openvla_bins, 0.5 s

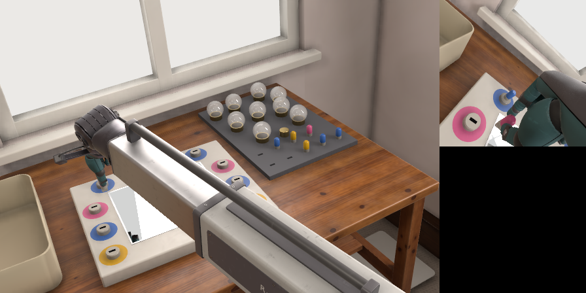R -275 75 1168, 10 81 57, -41 -49 77, 0, tips 15 37 121, 16 63 122, 7 32 70, -8 28 64, -17 31 57. Base. Camera 1566, -10 -84 -54

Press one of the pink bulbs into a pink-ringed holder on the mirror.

108 153 134 128 128 128 0 128 128 128 128 128 128 128 128 128 128 128 128 128 128 128 128 128 128
